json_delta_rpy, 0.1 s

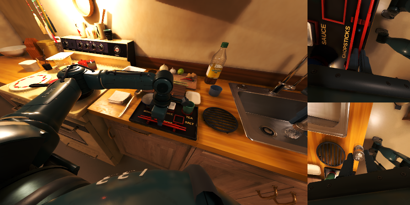R 404 -299 187, 1 0 -100, -91 -42 -1, 28. L 391 99 40, 1 1 -100, -100 -1 -1, 6. Base. Head 20 42. Camera 108 29 422, 70 25 -67, 34 -94 0

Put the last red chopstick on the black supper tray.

{"right": {"grip": 0.17}, "left": {"position": {"x": -0.8, "y": -0.3, "z": -2.5}, "grip": 0.04}}
